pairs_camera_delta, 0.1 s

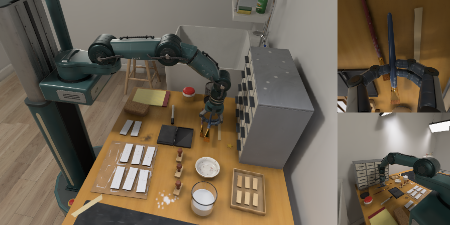R 182 47 1026, -8 73 68, 97 22 -13, 7, tips 0 -12 108, 10 9 109, -10 10 109. Camera 746, 0 -75 -66

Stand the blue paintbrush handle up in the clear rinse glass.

position x=-1 y=-29 z=-43 rotation rx=+1.9 ry=+2.5 rz=+1.7 grip=-7 thumb thumb_x=+0 thumb_y=+5 thumb_z=-2 index index_x=+0 index_y=-4 index_z=-2 middle middle_x=+0 middle_y=-5 middle_z=-2
